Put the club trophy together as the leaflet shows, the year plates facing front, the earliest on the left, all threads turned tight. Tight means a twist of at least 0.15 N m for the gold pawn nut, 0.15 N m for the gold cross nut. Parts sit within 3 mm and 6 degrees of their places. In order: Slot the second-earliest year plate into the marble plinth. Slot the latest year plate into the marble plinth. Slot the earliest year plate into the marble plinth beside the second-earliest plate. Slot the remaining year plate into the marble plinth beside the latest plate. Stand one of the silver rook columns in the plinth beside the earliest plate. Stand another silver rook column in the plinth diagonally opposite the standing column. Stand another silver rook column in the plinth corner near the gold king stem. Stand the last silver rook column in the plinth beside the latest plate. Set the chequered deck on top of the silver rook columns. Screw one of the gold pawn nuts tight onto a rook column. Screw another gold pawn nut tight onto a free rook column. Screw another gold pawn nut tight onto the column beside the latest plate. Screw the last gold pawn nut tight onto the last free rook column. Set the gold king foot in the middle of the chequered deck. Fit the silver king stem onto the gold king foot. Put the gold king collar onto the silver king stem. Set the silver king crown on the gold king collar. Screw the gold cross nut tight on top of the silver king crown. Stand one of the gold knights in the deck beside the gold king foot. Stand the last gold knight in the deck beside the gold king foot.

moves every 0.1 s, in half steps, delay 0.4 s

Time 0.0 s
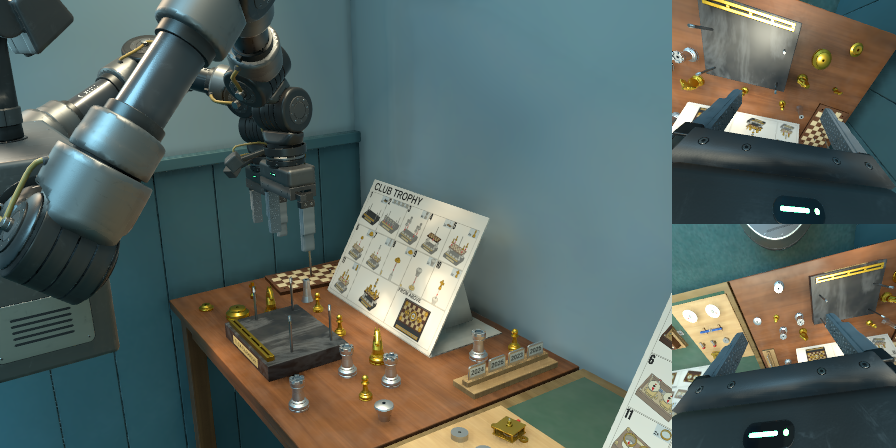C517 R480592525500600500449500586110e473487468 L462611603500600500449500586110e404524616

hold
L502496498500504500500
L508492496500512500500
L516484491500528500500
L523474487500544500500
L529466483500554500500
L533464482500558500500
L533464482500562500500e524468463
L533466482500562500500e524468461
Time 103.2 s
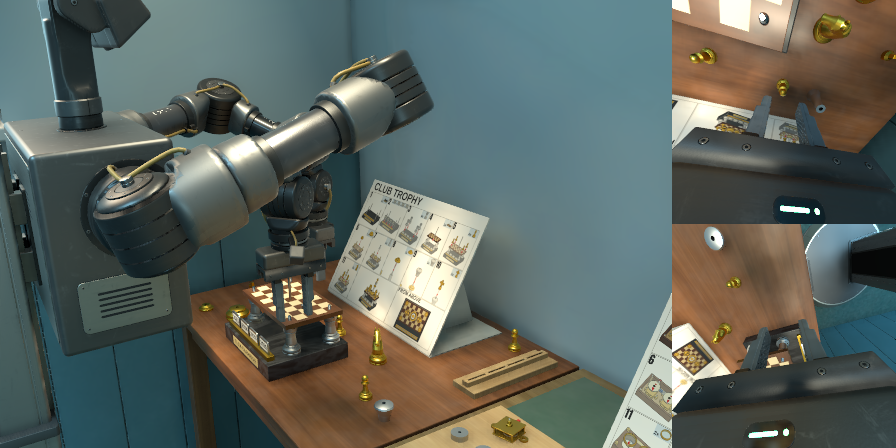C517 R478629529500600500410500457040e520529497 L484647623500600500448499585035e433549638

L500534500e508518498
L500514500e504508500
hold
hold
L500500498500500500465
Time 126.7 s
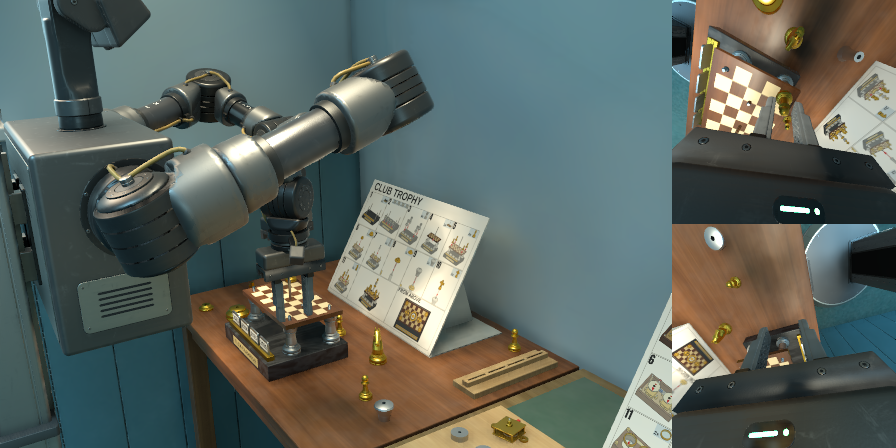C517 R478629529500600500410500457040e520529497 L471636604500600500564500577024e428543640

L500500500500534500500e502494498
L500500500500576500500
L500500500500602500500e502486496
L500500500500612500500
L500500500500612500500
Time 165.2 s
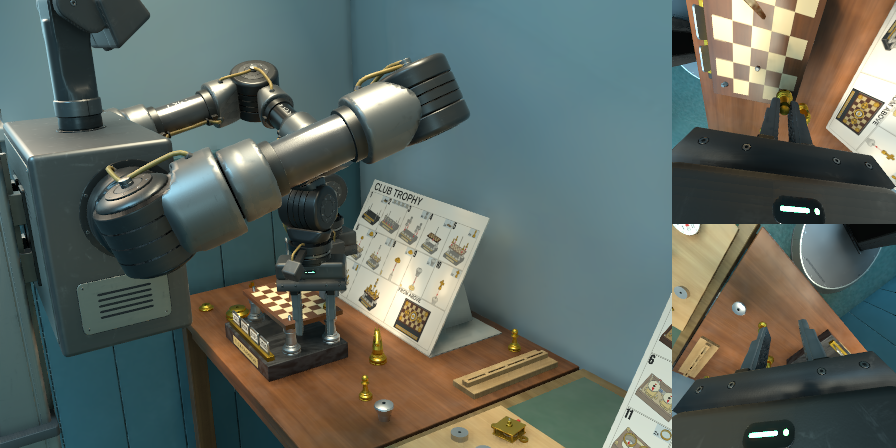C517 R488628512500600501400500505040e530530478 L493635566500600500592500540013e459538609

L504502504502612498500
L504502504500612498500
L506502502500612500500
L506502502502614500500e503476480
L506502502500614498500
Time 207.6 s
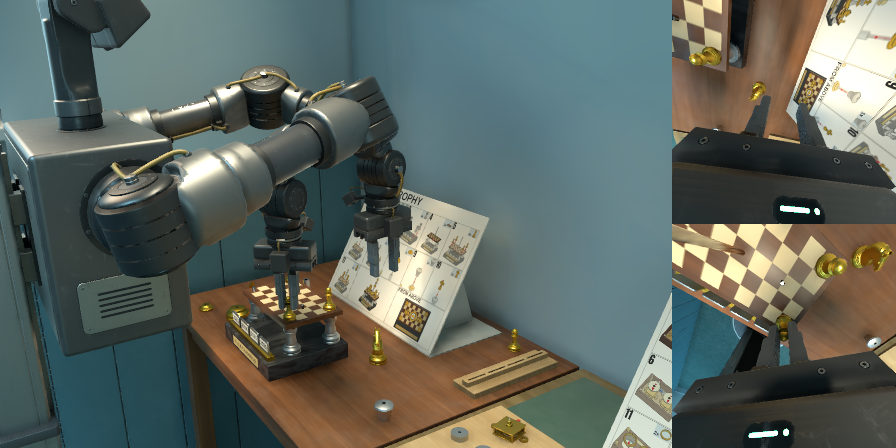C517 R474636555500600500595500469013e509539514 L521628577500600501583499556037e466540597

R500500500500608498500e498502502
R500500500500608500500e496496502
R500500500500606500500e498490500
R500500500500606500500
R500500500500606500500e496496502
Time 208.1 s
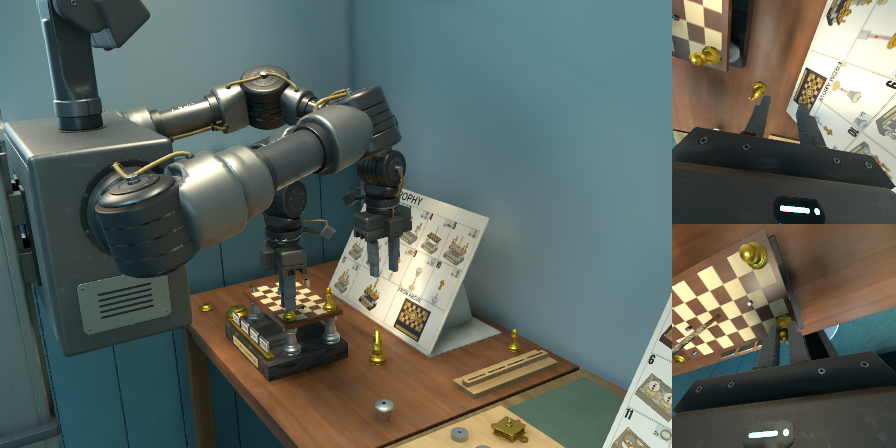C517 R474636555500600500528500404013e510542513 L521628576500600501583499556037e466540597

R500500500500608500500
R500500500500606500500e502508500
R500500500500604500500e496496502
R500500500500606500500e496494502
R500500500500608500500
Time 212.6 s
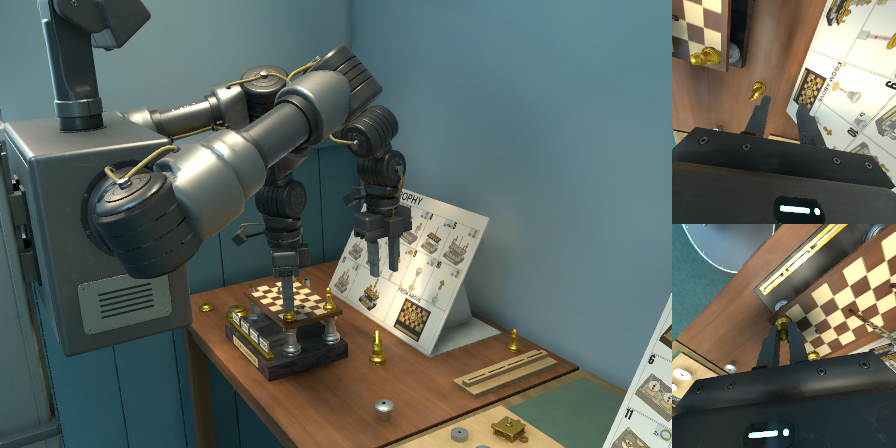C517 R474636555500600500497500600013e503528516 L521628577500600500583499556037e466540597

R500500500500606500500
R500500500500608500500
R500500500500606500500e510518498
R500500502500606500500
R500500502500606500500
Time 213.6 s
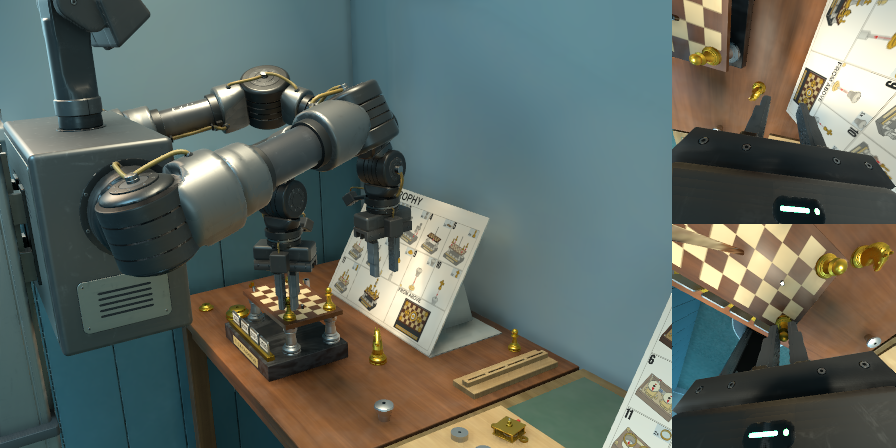C517 R474636555500600499595500469013e509540514 L521628576500600501583499556037e466540597

R500500500500606500500e500500500
R500500500500606500500e496494502
R500500500500606500500
R500500500500608500500e500500500
R500500500500608500500e496494502
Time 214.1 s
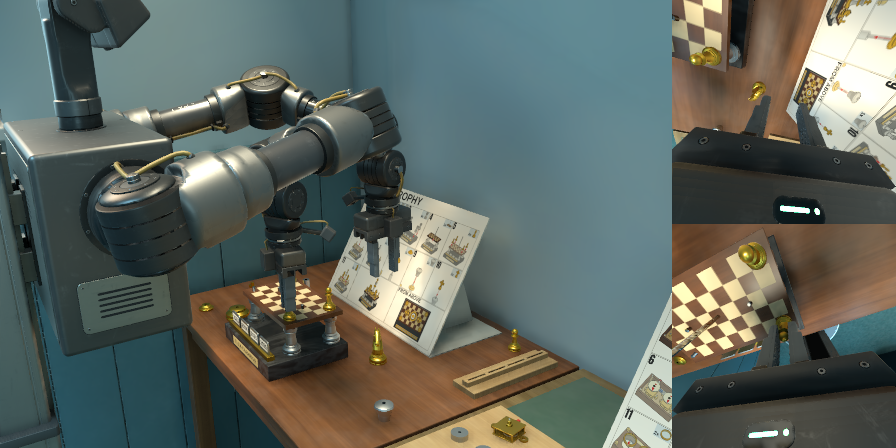C517 R474636555500600500518500402013e511543513 L521628577500600501583499556037e466540597

R500500500500606500500
R500500500500604500500e500500500
R500500500500606500500e498494500
R500500500500606500500
R500500500500608500500
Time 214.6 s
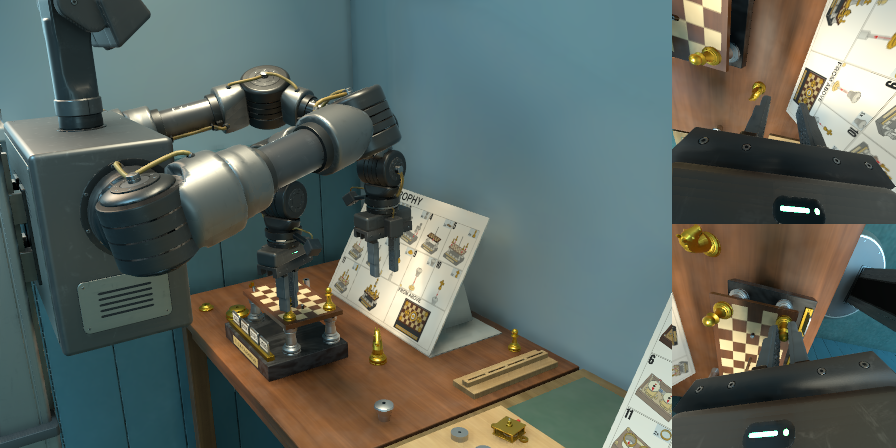C517 R474636555500600500436500423013e510542514 L521628577500600501583499556037e466540597

R500500500500600500500e504518500
R500500500500564500500
hold
R500500500500504500500
hold
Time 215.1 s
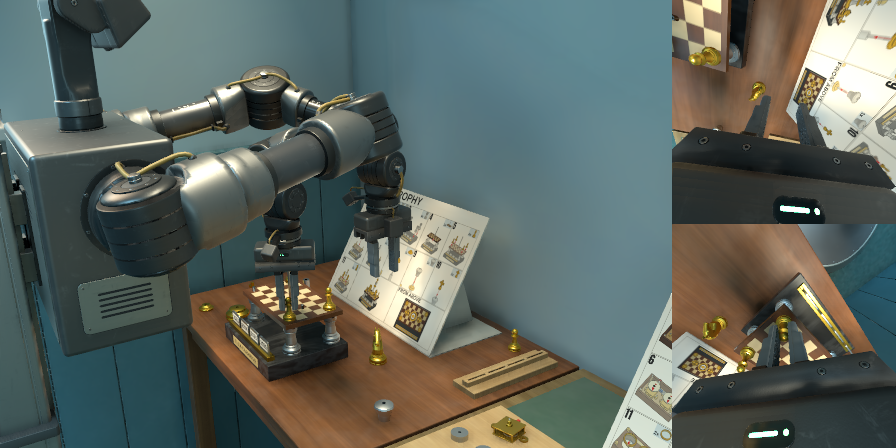C517 R474636555500600500400500508013e511544513 L521628577500600500583499556037e466540597

R500500500500496500511
R500500500500474500500
R500500500500446500500
R500500500500418500500
R500498500500400500500e492476502
R500498500500392500500
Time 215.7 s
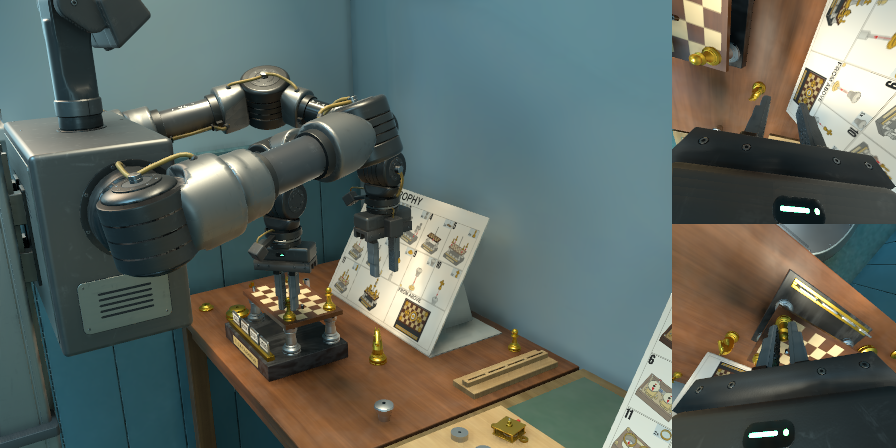C517 R474636555500600500403500526013e511545513 L521628577500600501583499556037e466540597

R498500500500390500500
R498500500500388500500e490476502
R500500500500390500500
R502498500500390500500
R500498498500390500500e488474503
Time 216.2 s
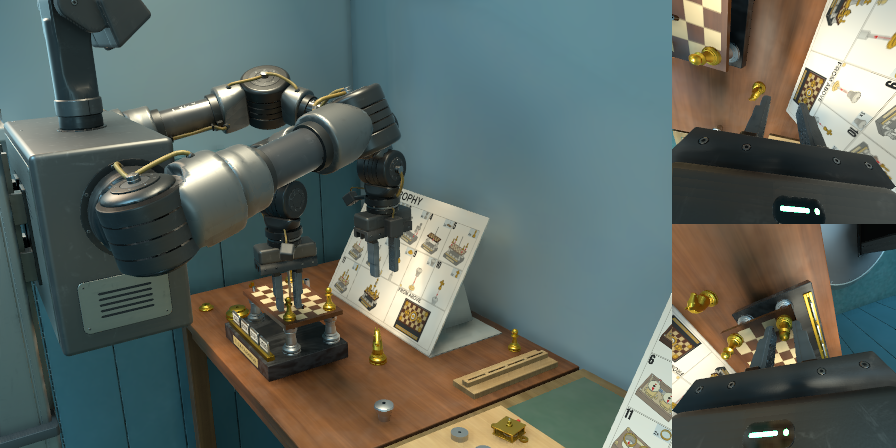C517 R474636555500600500411500455024e510541514 L521628577500600501583499556037e466540597

R500498500500390500500
R500500500500390500500
R500500500500390500500e484476505
R500500500500392500500
R500498500500392500500
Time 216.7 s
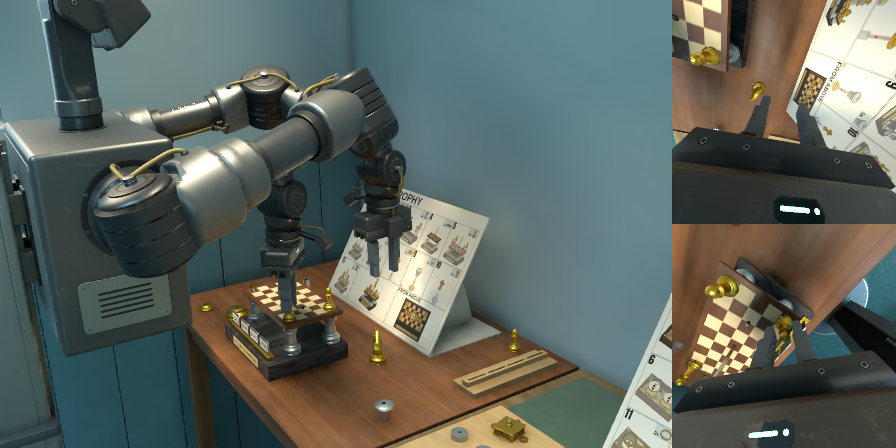C517 R474636555500600500491500400024e507535514 L521628577500600501583499556037e466540597

R498500500500390500500e496494500
R500500500500392500500
R500500500500390502500e498496500
R500498500500390500500e504500498
R500500500500390500500
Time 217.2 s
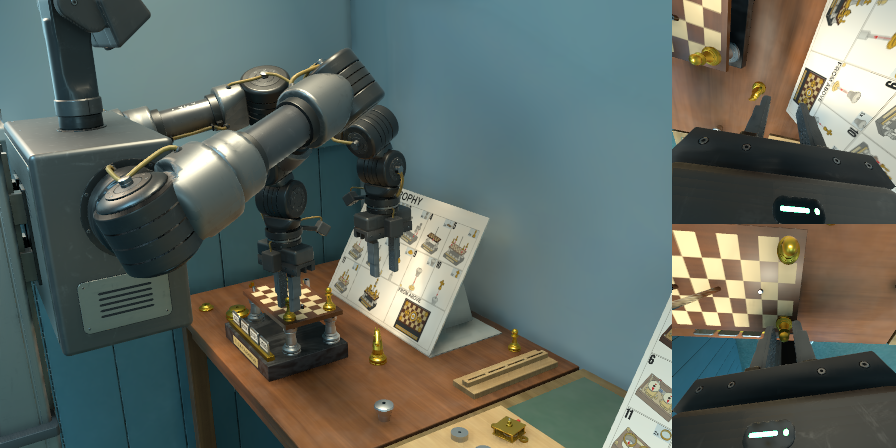C517 R474636555500600500584500446024e503529516 L521628577500600501583499556037e466540597

R500500500500392500500e504504498
R500498500500390500500
R500500500500390500500e498496500
R500500500500390500500e502500500
R500500500500390500500
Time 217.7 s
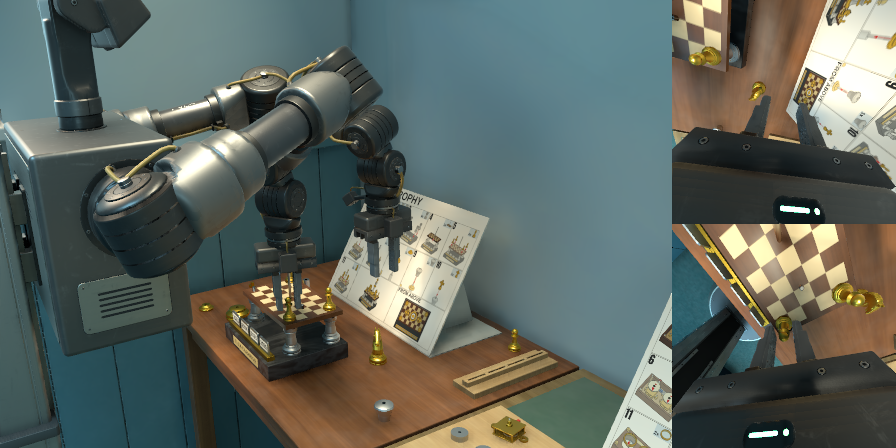C517 R474636555500600500595500532024e503529516 L521628577500600501583499556037e466540597

R500500500500394500476e504504498
R500500498500412500500
R500498500500440500500
R500498500500488500500
R498498500500532500500
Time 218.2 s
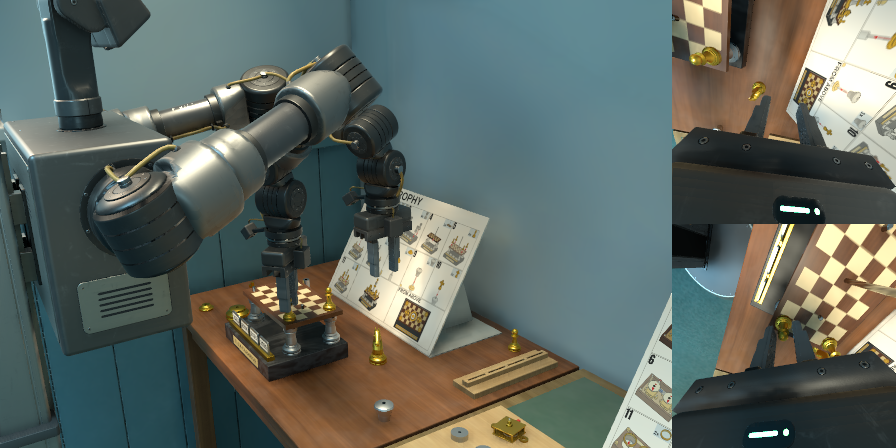C517 R474636556500600500524500597024e503528516 L521628577500600501583499556037e466540597

R498498500500570500500
R498498500500594500500
R498498500500606500500
R498498502500608500500
R498498502500608502500
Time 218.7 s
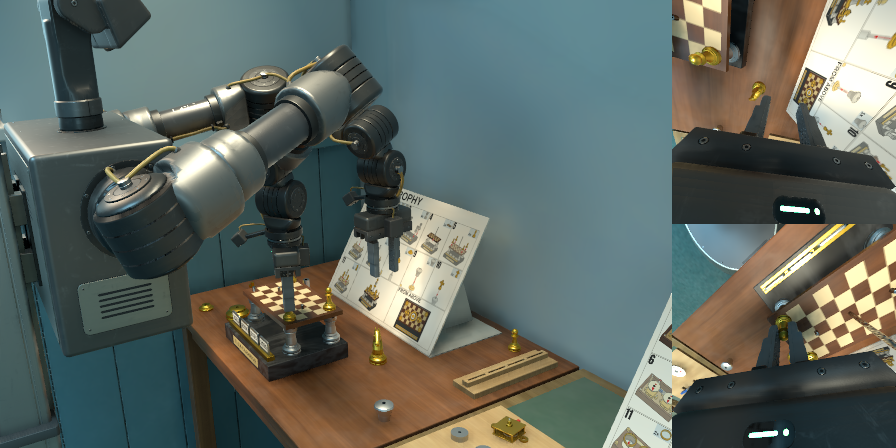C517 R474636555500600500491500600013e503529516 L521628577500600501583499556037e466540597

R498498502500606502500
R500498502500606500500
R500498502500608500500
R500498502502606500500
R500500502502606500500
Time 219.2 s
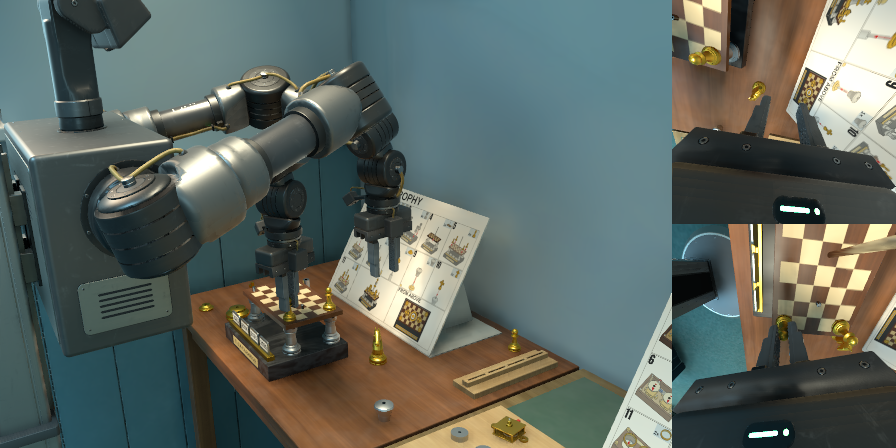C517 R474636555500600500573500568013e507535515 L521628576500600501583499556037e466540597

R500500502500606500500e504514500
R500500502500608500500
R500500502500608500500e496496502
R500500502500608500500
R500500502500606498500e498500502
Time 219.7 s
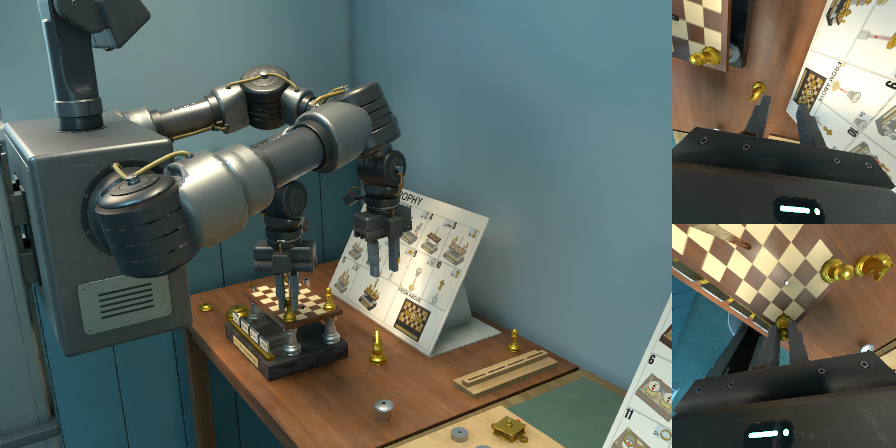C517 R474636555500600500598500478013e510542513 L521628576500600501583499556037e466540597

R502500502500606498500e496492502
R502500502500606500500
R502500502500608500500e504504498
R502500500500606500500e498492500
R502500500500606500500
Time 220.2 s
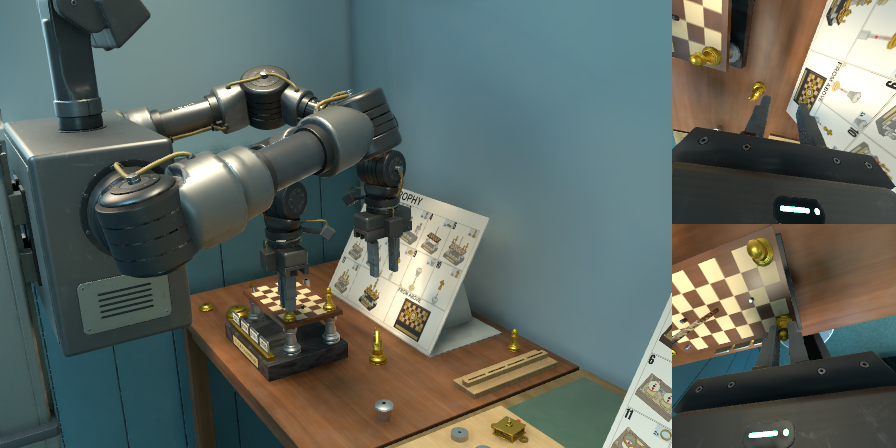C517 R473636555500600500536500407013e511543513 L521628576500600501583499556037e466540597

R502500500498606500500e498504502
R502500500498606500500e496494502
R500500500500606500500
R500500500500606500500
R500500500500608500500e500502500
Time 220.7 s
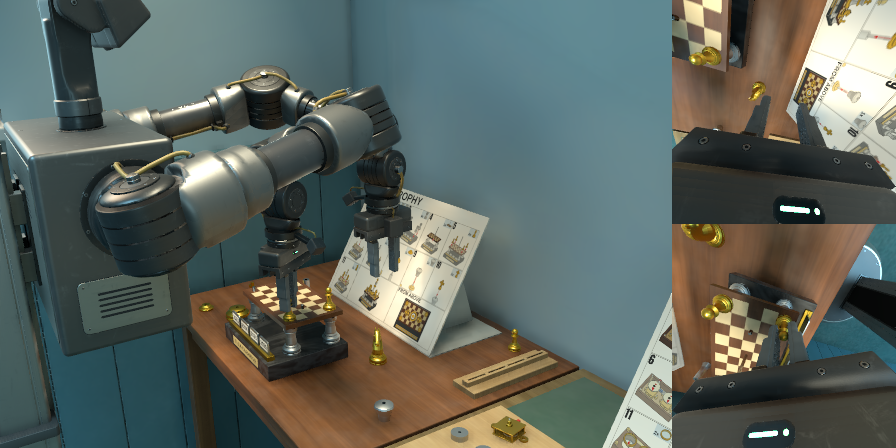C517 R473636555500600500444500417013e511543513 L521628577500600501583499556037e466540597

R500500500500600500500e494486502
R500500500500564500500
hold
R500500500500504500500
hold
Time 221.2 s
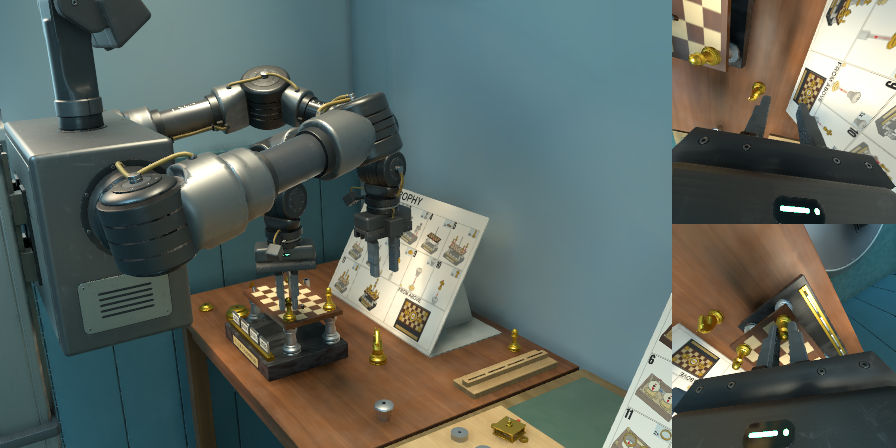C517 R474636556500600500400500499013e511544513 L521628577500600501583499556037e466540597

hold
R500500500500474500511
R500500500500444500500
R500500500500416500500
R500500500500400500500e488476505
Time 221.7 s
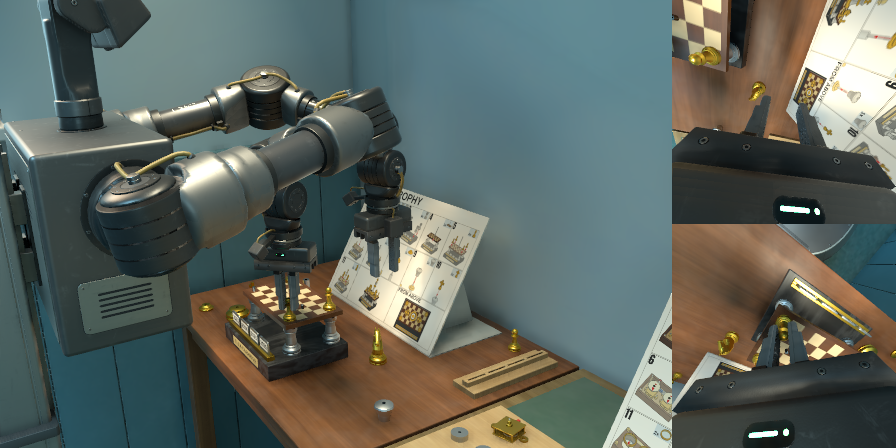C517 R474636556500600500404500527013e510543514 L521628577500600501583499556037e466540597

R500498500500392500500
R500498500500390500500
R498500498500390500500
R500500498500390500500e488474503
R500500500500390500500
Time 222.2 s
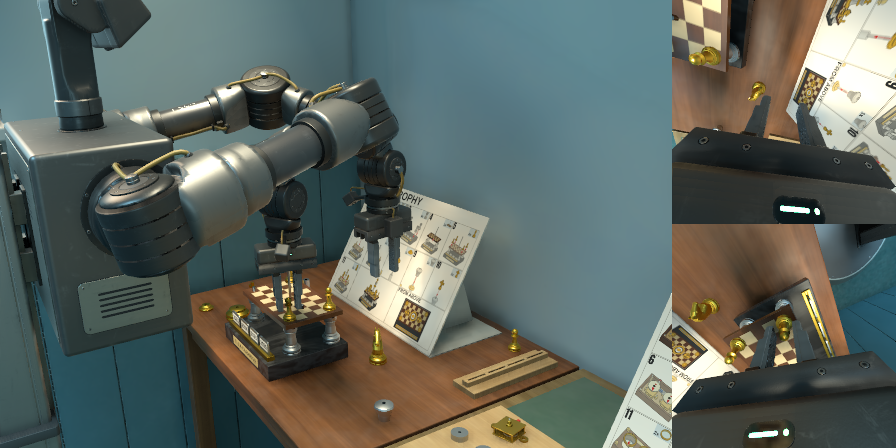C517 R474636556500600500407500464024e509540514 L521628577500600501583499556037e466540597

R500500500500388500500
R500500500500390500500e486476503
R500498500500390500500
R500498500500390500500
R498500500500390500500e498496500
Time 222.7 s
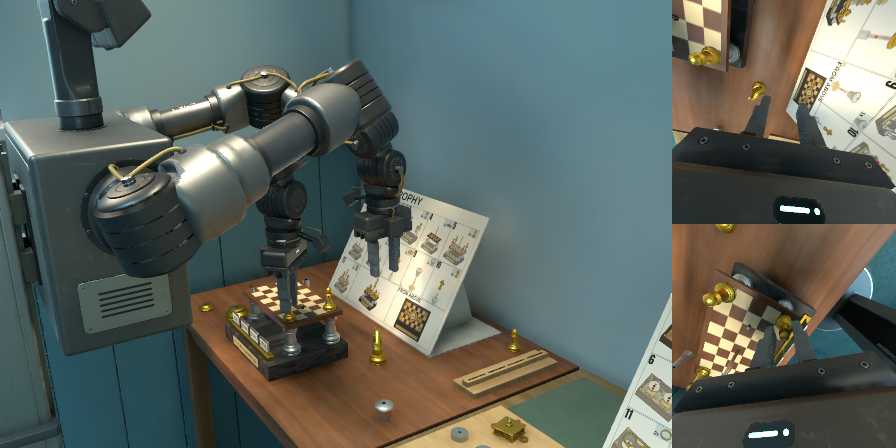C517 R474636556500600500480500402024e506534515 L521628577500600501583499556037e466540597

R500500500500390500500
R500500500500390502500e506504498
R500500500500388500500
R500500500500392500500e498496500
R500498500500392500500e504502498
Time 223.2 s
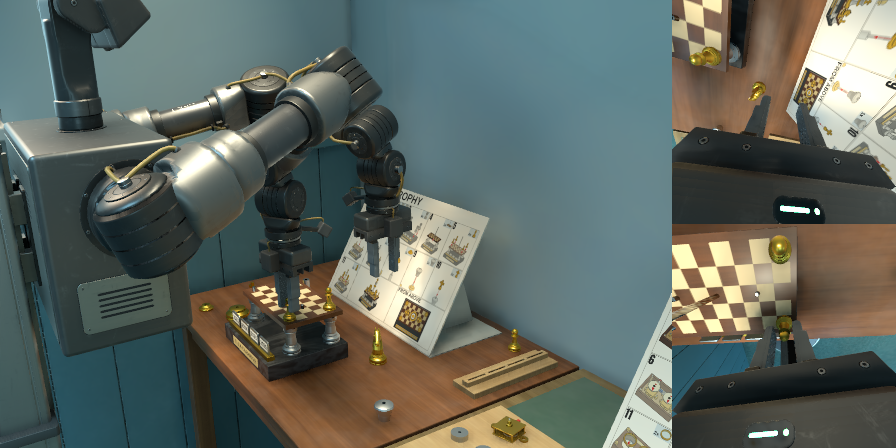C517 R473636555500600500571500430024e503529516 L521628577500600501583499556037e466540597

R500498500500390502500
R500500500500390502500e504504498
R500500500500388500500
R498500500502390500500e498496500
R498500500500390500500e502502500
